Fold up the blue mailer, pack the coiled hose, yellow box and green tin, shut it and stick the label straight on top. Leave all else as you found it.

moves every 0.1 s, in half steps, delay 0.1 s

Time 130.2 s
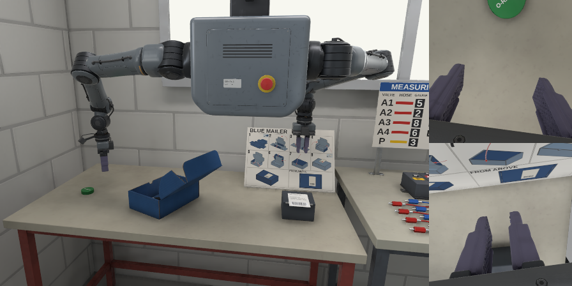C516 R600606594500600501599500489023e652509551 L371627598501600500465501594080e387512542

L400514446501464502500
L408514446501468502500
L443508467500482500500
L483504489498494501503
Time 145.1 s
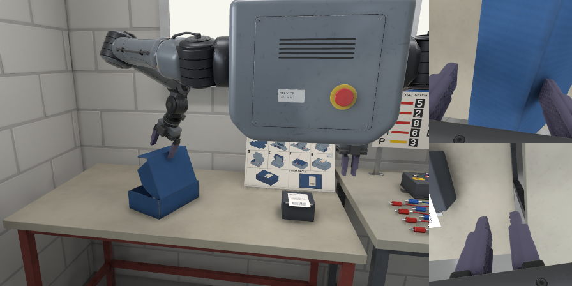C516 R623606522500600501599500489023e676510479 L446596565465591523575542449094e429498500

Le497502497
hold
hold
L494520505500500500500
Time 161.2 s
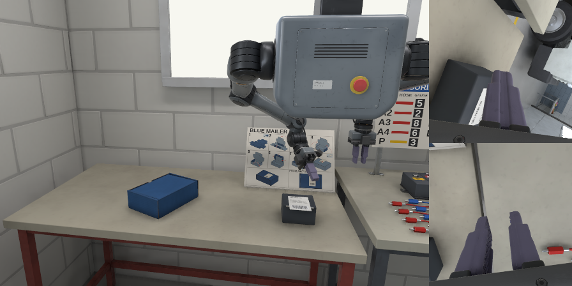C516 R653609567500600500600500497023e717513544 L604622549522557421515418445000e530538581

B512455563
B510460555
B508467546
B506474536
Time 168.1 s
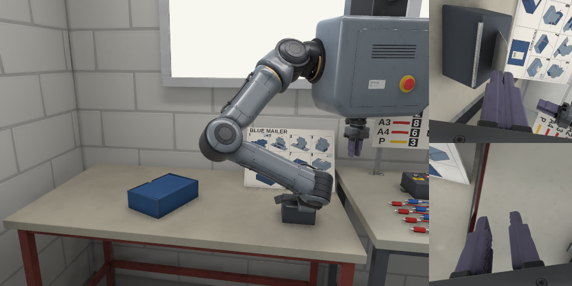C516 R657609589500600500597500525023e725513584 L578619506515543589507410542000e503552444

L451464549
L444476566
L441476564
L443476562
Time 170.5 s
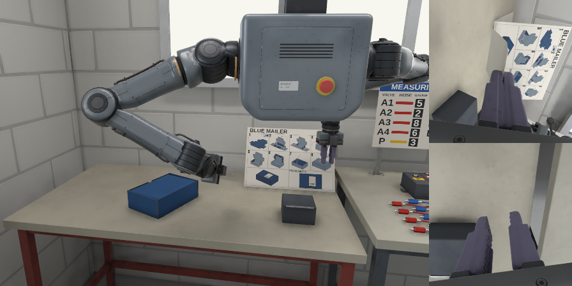C516 R616609562499600500600501501023e681513542 L505605524536542583516409539000e418538475

B493552472
L503500501 B493546475
B494538479
B496529484
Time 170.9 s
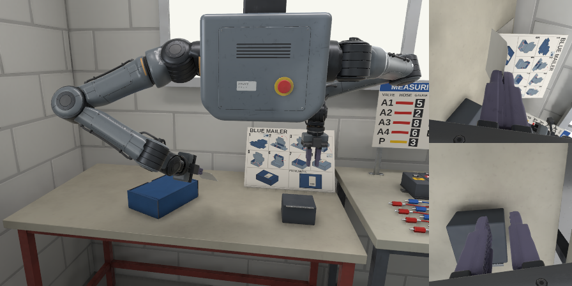C516 R599609555500600500600500492023e662513529 L485604527543542580520409537000e394538486

B497520490
B498511495
hold
hold
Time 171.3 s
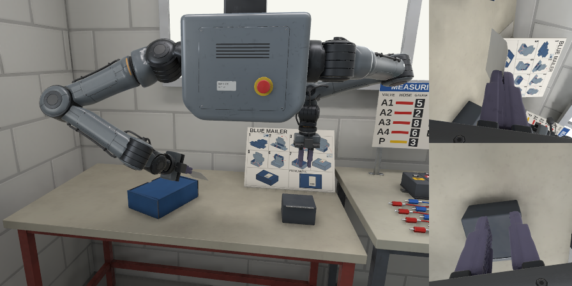C516 R591609552499600500599501489023e654513525 L477604528546542578521409537000e384538490

hold
hold
hold
L537504540492514513500
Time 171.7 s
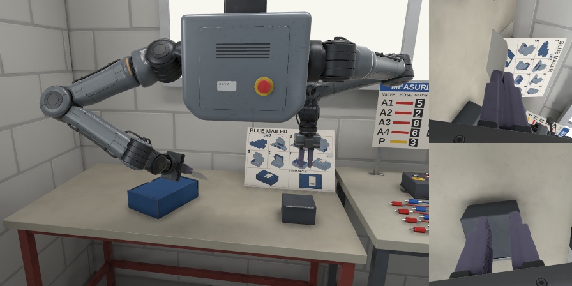C516 R592609552500600500599500489023e654513525 L477604528546542578521409537000e384538490

L574508580486528525500
L585504596485536526500
L583504586483540525500
L569502573487536522500
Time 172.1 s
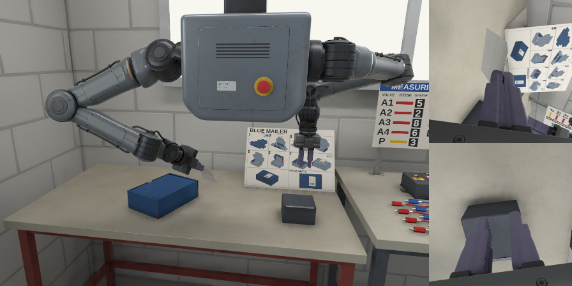C516 R592609552500600500599500489023e654513525 L490606542551555566540417538000e385540499

L557500565490530517500
L551502562491530514500
L539502566491530512500
L526502573493530510500
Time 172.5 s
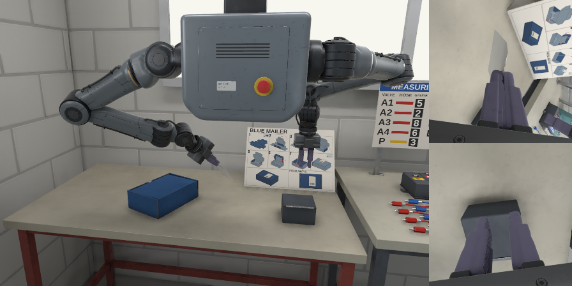C516 R592609552500600500599500489023e654513525 L504606557557567547560426532000e388543514

L516502575492532509500
L490504587489538508500
L457502596489542508500
L423500584489546505500
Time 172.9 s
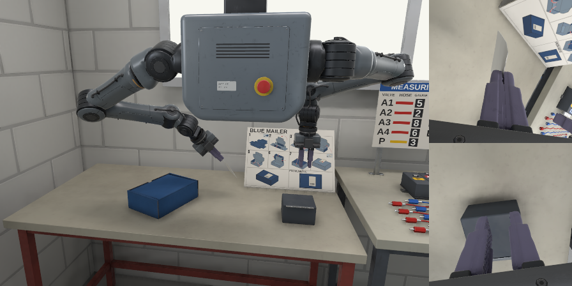C516 R592609552500600500599500489023e654513525 L507607575562573528571432519000e393543529

L403500557490548503500
L389498517490546497500
L383498482491546494500
L381498456491546492500
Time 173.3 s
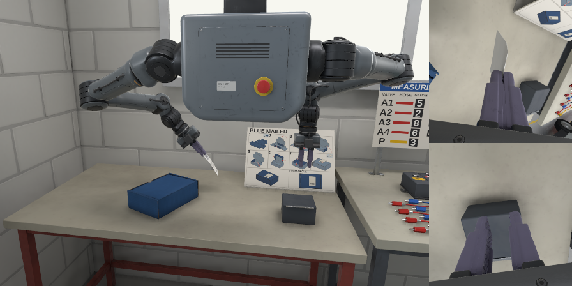C516 R592609552500600500599500489023e654513524 L490607588565576503576435501000e392535535

L384498444492546486500
L386498440493544483500
L389502440491542482500
L400516445493540480500e512496526
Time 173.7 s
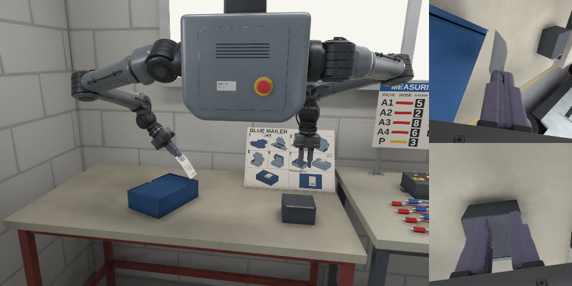C516 R592609552500600500599500489023e654513524 L463606578568569476566428480000e388527532

L418528453493534480500e524504542
L454520474496520488500e519506533
hold
L499506496
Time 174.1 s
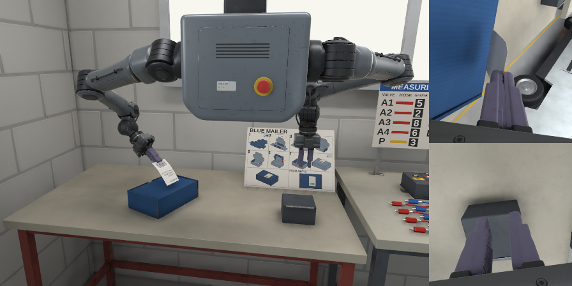C516 R592609552500600500599500489023e654513525 L443609567568557455548418468000e390527538

L500504497
hold
hold
hold
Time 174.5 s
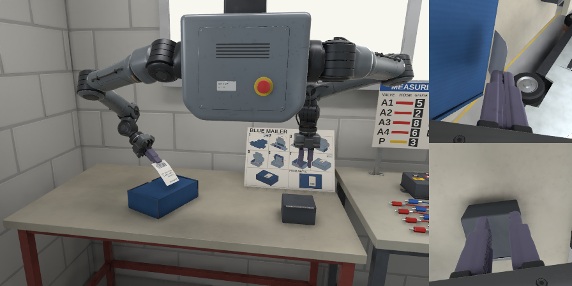C516 R592609552500600500599500489023e654513525 L443610567568557454547418468000e391527538

hold
hold
L504520502500502500500
L504538505e518514524
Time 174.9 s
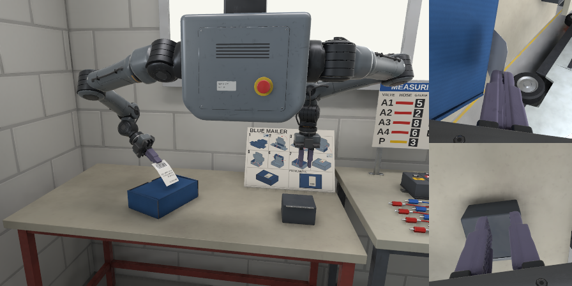C516 R592609552500600500599500489023e654513525 L443611567567558454547418467000e391527538

L504534502e513506518
L498522501e507504512
L496522501e508506511
L495526506e513508515
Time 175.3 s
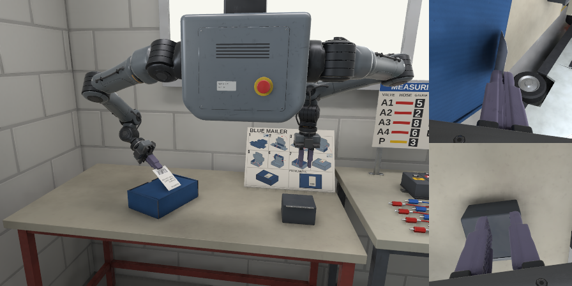C516 R592609552500600500599500489023e654513525 L443618567567557453547418467000e394529542

L489530508e518510521
L485534511e523510528
L485536511e526510528
L489536508e525512527
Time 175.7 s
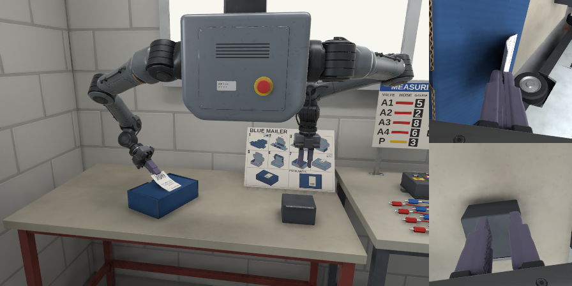C516 R592609552500600500599500489023e654513525 L440625569567557453547418467000e398531547

L494528505e519508519
L497518502500500500510e513504511
L498508501500500500509
hold
